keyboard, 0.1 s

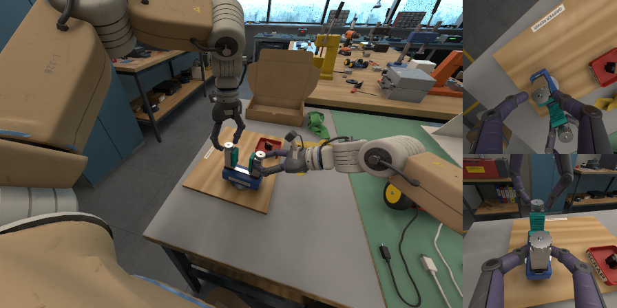R 86 369 379, -75 50 43, 50 0 87, 23, tips 0 -20 145, 0 19 146. L -10 330 423, 0 100 0, 79 0 62, 38, tips 0 28 146, 0 -27 147. Base. Head 34 41. Camera 499, 0 66 75, 100 0 0

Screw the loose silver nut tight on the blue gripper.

R> x15 L> q12
